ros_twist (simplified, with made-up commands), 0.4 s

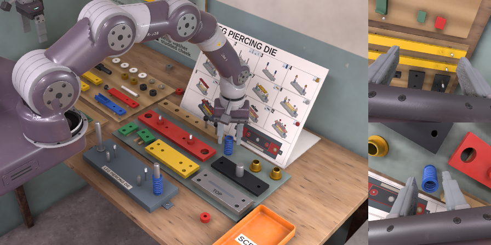R 541 -263 54, -1 0 -100, -64 77 0, 41. L 399 503 163, 0 0 -100, 0 100 0, 94. Base. Camera -303 -929 934, 56 56 -61, 71 -71 0

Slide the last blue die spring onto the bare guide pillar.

right_twist: {linear: {x: -0.002, y: -0.001, z: -0.009}, angular: {x: 0.00, y: 0.00, z: 0.00}}
right_gripper: {position: 0.041}
left_twist: {linear: {x: 0.000, y: 0.000, z: 0.000}, angular: {x: 0.00, y: 0.00, z: 0.00}}
left_gripper: {position: 0.094}
cmd_vel: {linear: {x: 0.000, y: 0.000}, angular: {z: 0.000}}
